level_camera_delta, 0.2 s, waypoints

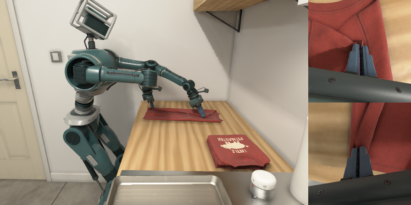R -17 469 1308, 23 94 27, 18 23 -96, 3. L 304 473 1153, 44 87 -24, -50 1 -87, 4. Base. Camera 1329, 0 32 95, 100 1 0

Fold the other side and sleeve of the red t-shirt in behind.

R499503498500500500503 L500501500500500500502 B500500500
